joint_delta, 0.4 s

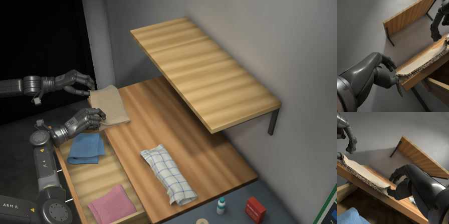R joints 56 10 -83 99 -42 -75 86, 554 86 819, 80 12 -59, 58 9 81, 22, tips 15 28 125, 24 65 125, 6 65 125, -10 40 66, -21 39 60. L joints 13 49 -15 106 10 -3 38, 577 279 819, 76 -28 -59, -55 20 -81, 23, tips 15 -28 124, 24 -66 125, 6 -65 125, -10 -40 66, -22 -39 59. Torso joints 189. Base. Camera 348 -911 1771, 32 66 -68, 89 -45 -1

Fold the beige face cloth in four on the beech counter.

R480504494540484471481501t500500500i500501500m500500500r500500500l500500500 L436509548539500504501499t500500500i500500500m500500500r500500500l500500500
